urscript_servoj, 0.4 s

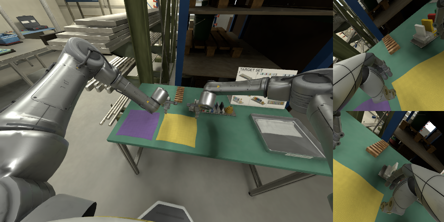R joints 88 40 -100 82 -123 50 -99, 711 -94 74, 0 0 -100, 100 -1 0, 43, tips 14 21 134, 26 80 136, 7 80 136, -11 43 71. L joints 96 41 -126 101 37 -42 117, 713 115 76, 1 0 -100, -100 1 -1, 35, tips 14 -26 134, 25 -76 135, 7 -77 135, -11 -44 71. Torso joints 732. Base. Head 10 44. Camera 138 14 634, 70 13 -70, 18 -98 0
servoj([1.5394, 0.6980, -1.7520, 1.4363, -2.1384, 0.8716, -1.7335]) # right
rq_move(150) # right
set_thumb([0.014, 0.021, 0.134]) # right
set_index([0.026, 0.080, 0.136]) # right
set_middle([0.007, 0.080, 0.136]) # right
set_ring([-0.011, 0.043, 0.071]) # right
servoj([1.6740, 0.7145, -2.2023, 1.7544, 0.6416, -0.7304, 2.0378]) # left
rq_move(170) # left
set_thumb([0.014, -0.026, 0.134]) # left
set_index([0.025, -0.076, 0.135]) # left
set_middle([0.007, -0.077, 0.135]) # left
set_ring([-0.011, -0.044, 0.071]) # left
set_torso([0.732])
set_base([0.000, 0.000, 0.0000])
set_head([0.1760, 0.7684])

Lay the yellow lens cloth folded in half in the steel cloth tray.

servoj([1.5163, 0.6797, -1.7561, 1.4281, -2.1825, 0.8679, -1.6947]) # right
rq_move(173) # right
set_thumb([0.014, 0.024, 0.134]) # right
set_index([0.026, 0.076, 0.135]) # right
set_middle([0.007, 0.076, 0.135]) # right
set_ring([-0.011, 0.044, 0.072]) # right
servoj([1.6305, 0.7035, -2.1916, 1.7300, 0.5988, -0.7393, 2.0521]) # left
set_thumb([0.015, -0.025, 0.134]) # left
set_index([0.026, -0.077, 0.135]) # left
set_middle([0.007, -0.076, 0.135]) # left
set_base([0.000, 0.000, 0.0001])
set_head([0.1756, 0.7714])
